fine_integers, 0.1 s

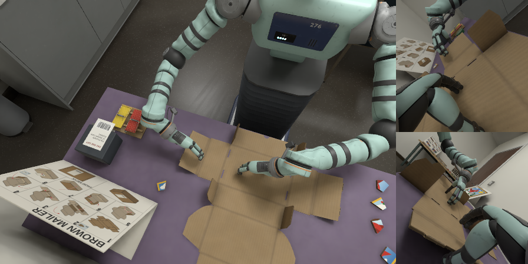R 525 -228 36, 13 38 -92, 28 87 40, 61, tips 12 1 104, 18 75 105, 3 76 105. L 519 -4 14, 1 -2 -100, -25 97 -2, 77, tips 13 6 104, 18 -84 105, 4 -83 105. Base. Camera 768 -76 850, -36 -19 -91, -34 94 -6
52539,-22767,3631,4738,29728,6212,6137,1204,149,10418,1773,7519,10533,339,7574,10536,51866,-378,1381,-3912,31080,-325,7652,1258,553,10405,1805,-8383,10547,363,-8334,10516,0,0,0

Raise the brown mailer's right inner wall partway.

52597,-20670,6174,4620,29701,6606,5995,1220,274,10435,1725,7500,10536,331,7623,10533,51841,-220,504,-3943,31167,-86,7547,1458,353,10505,1819,-8333,10532,337,-8427,10637,-2,1,4
